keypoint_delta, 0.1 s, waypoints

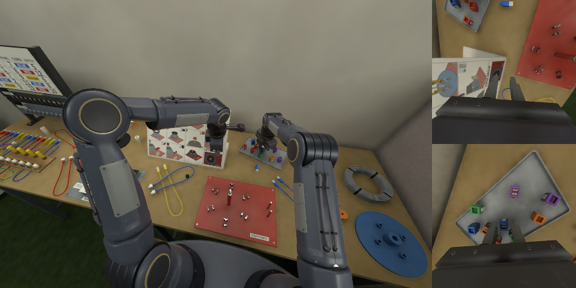R 251 659 575, 3 99 13, 41 11 -90, 29. L 8 525 453, 3 99 14, -7 14 -99, 25. Base. Camera 692, 0 73 68, 100 0 0

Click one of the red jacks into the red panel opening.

R499500500512502476489496528 L500500500501500498500501499 B500500500
